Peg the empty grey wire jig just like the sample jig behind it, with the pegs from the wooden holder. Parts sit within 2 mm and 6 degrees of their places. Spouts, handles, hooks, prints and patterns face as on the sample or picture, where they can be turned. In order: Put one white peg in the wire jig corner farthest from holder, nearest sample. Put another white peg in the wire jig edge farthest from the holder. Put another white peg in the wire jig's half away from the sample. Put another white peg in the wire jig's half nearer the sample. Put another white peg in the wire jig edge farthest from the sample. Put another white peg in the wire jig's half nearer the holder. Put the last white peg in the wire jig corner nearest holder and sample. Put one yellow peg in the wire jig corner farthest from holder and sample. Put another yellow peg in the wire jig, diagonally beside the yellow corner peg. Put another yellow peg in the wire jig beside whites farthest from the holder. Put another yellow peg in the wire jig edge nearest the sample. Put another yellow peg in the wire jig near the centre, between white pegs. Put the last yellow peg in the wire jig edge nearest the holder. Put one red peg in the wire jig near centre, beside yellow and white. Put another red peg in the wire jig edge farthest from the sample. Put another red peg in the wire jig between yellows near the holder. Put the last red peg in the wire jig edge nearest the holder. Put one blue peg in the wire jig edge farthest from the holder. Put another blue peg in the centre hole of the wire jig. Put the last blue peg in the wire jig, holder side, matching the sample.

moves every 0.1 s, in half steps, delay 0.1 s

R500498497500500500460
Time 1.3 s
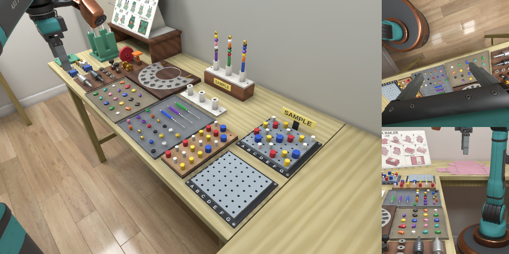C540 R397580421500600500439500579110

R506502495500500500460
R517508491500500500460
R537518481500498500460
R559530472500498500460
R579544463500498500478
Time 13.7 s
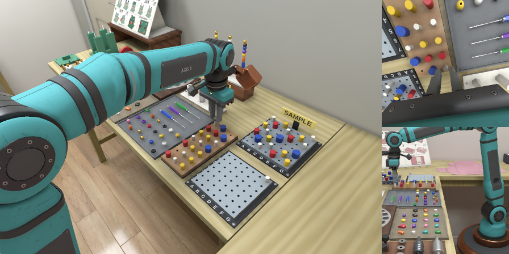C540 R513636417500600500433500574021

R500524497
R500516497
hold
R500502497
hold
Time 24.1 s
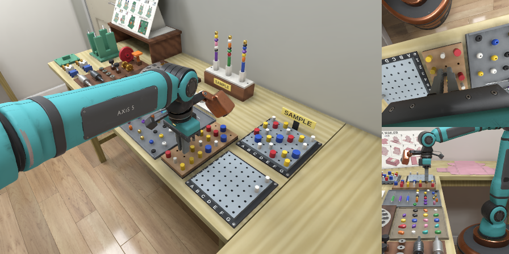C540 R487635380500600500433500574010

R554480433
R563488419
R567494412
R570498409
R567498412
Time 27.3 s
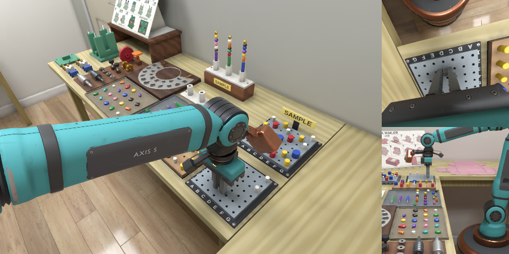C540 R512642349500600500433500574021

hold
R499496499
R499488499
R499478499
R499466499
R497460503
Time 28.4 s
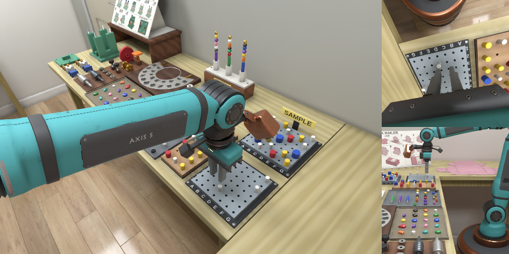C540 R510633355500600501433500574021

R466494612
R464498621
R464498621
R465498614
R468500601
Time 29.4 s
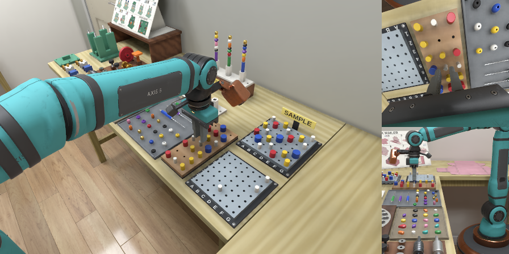C540 R499636393500600500433500574021

R500528497500500500500
R500520497
R500514497
hold
hold
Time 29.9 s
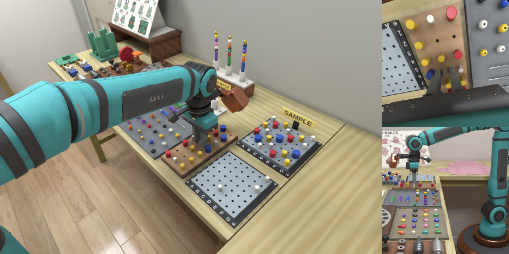C540 R499642393500600500433500574021

R499498499
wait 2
R499498499500500500479
hold
R499498499
hold
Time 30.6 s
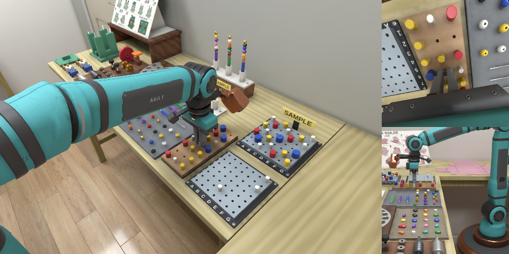C540 R499642393500600500433500574010

hold
R499494499
R499486499
R499476499
R499464499
R504458493
R513454485
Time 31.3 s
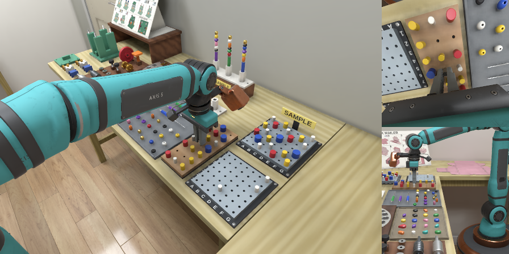C540 R499639393500600500433500574010

R530458470
R546468455
R562478438
R572488427
R578494420
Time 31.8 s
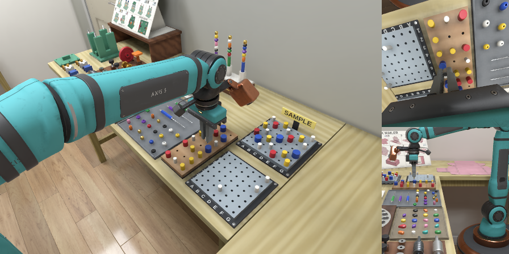C540 R506632387500600500433500574010

R581498420
R578498423
R573498429
R561504439
R545514454
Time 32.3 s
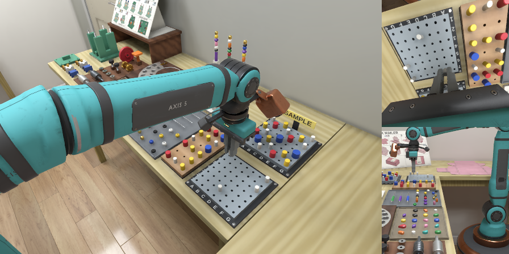C540 R523631371500600501433499574010

R527524470
R512530487
R503528494
R499524499
R499514499
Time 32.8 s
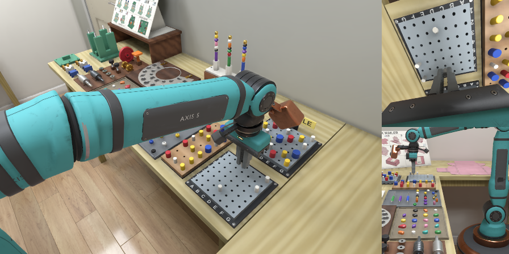C540 R529636365500600500433500574010

R499506499
hold
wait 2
R499500499
R499502499
R499506499
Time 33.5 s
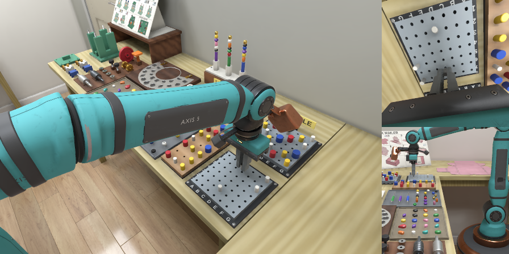C540 R529638365500600500433500574010

R499508499
R499510499
R499512499
R499512499
R499512499
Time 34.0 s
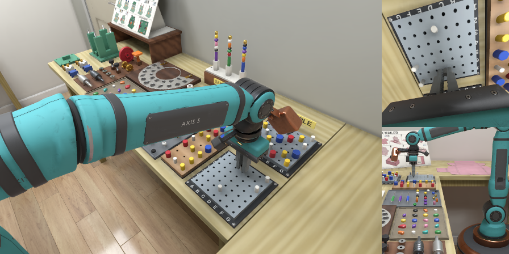C540 R529640365500600500433500574010

R499508499
R499504499
hold
hold
R499500499500500500511
hold
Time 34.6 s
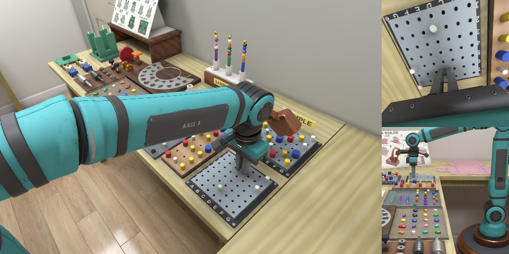C540 R529642365500600500433500574010

hold
hold
R499496499
R499488499
R499478499
R499466499
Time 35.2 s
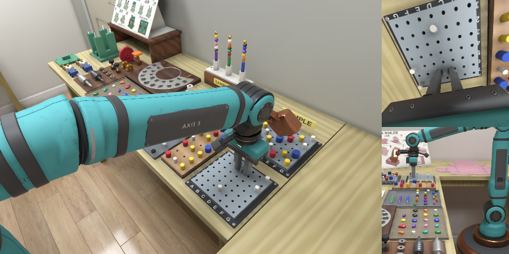C540 R529641364500600500433500574021

R496460502
R488460511
R473464524
R454472545
R434480564
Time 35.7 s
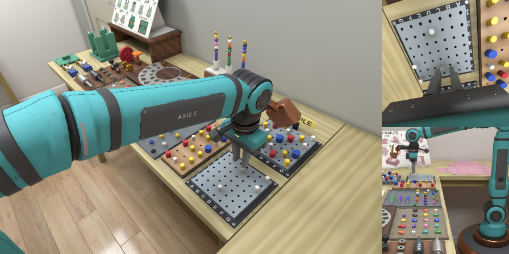C540 R527634367500600500433500574021

R416490581
R405494590
R401498594
R401498594
R405498590
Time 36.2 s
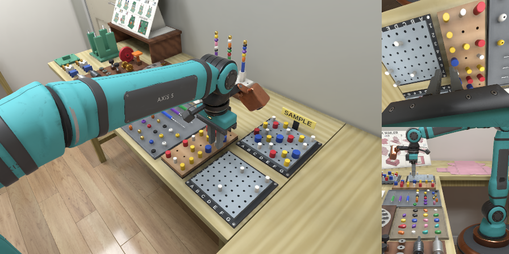C540 R509632384501600500433501574021

R416500581
R434508561
R454520545
R474530523
R489534509
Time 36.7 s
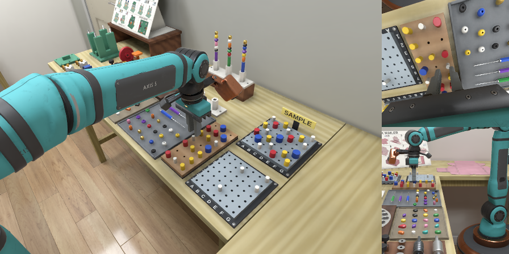C540 R494635399501600500433501574021

R497532500
R499528499
R500522497
R499514499
hold
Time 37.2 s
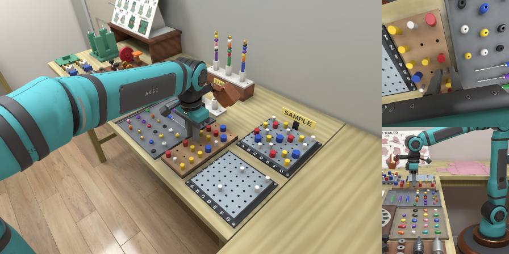C540 R494641400500600500433500574021

hold
hold
R500498497500500500479
hold
hold
hold
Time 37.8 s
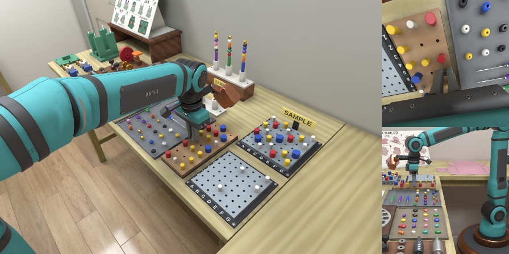C540 R494642399500600500433500574010

hold
R499494499
R499488499
R499476499
R499464499
R501456490
R504452474
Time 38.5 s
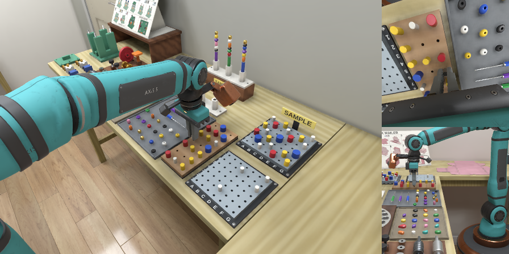C540 R494639399500600500433500574010

R510458447
R516466420
R522478393
R525488374
R529496364
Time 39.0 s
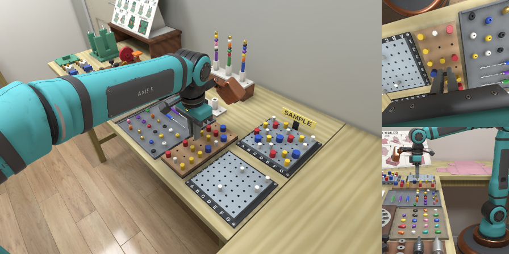C540 R496631388500600500433500574010

R528498358
R528498364
R525498374
R520506394
R514514421
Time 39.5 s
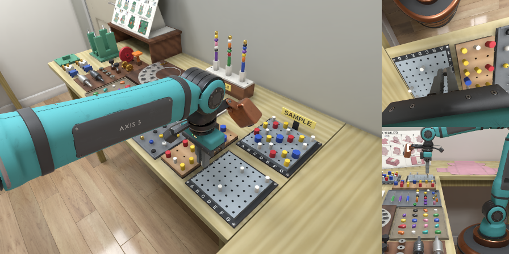C540 R502631360500600501433499574010

R510524450
R504530474
R501530490
R500524497
R499514499
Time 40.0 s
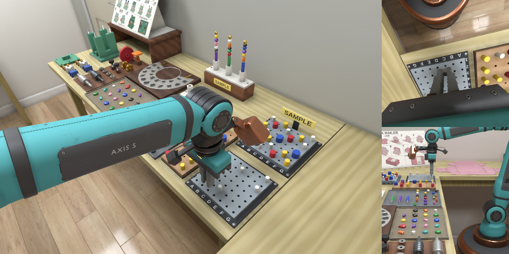C540 R504636349500600500433500574010

hold
hold
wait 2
R500500500
R499502501
R497506500
